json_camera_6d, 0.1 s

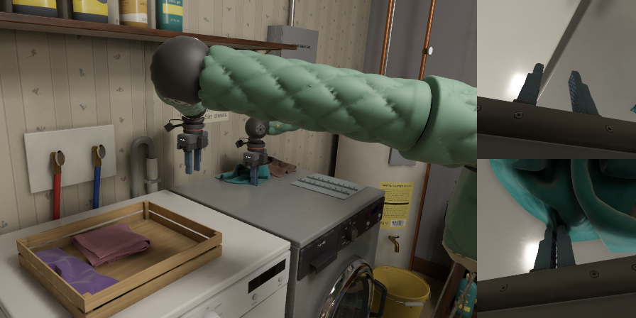R 60 84 1378, -4 97 26, 49 -21 85, 4. L -150 32 1174, -4 97 25, 47 -21 86, 36. Base. Camera 449, 4 -97 -26
{"right": {"position": [0.060, 0.084, 1.378], "rotation": [-0.870, -0.158, 0.467, 0.491, -0.207, 0.846], "gripper": 0.004}, "left": {"position": [-0.150, 0.032, 1.174], "rotation": [-0.883, -0.149, 0.444, 0.468, -0.208, 0.859], "gripper": 0.036}, "base": [0.000, 0.000, 0.000]}

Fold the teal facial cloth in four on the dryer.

{"right": {"position": [0.061, 0.087, 1.380], "rotation": [-0.866, -0.159, 0.474, 0.499, -0.206, 0.842], "gripper": 0.005}, "left": {"position": [-0.150, 0.032, 1.174], "rotation": [-0.883, -0.149, 0.445, 0.467, -0.207, 0.859], "gripper": 0.036}, "base": [0.000, 0.000, 0.000]}
